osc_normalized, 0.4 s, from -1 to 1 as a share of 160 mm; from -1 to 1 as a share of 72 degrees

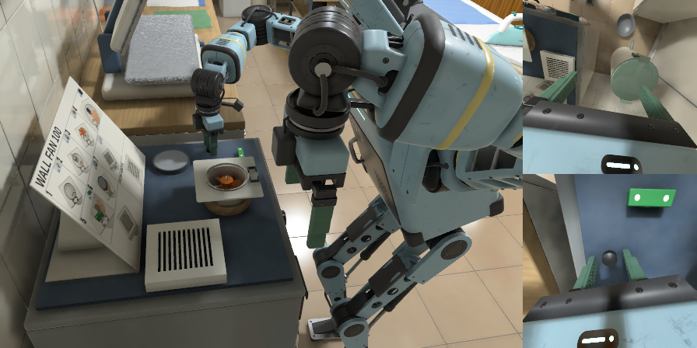R 468 -247 878, -1 -1 -100, -25 97 0, 46. L 391 425 1250, 0 0 -100, 0 100 0, 110. Base. Camera 532 822 1630, -16 -76 -62, -98 17 4

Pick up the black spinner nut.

[-0.005, 0.000, -0.001, 0.000, 0.000, 0.000, 1.00, 0.000, 0.000, 0.000, 0.000, 0.000, 0.000, -1.00, 0.000, 0.000, 0.000]
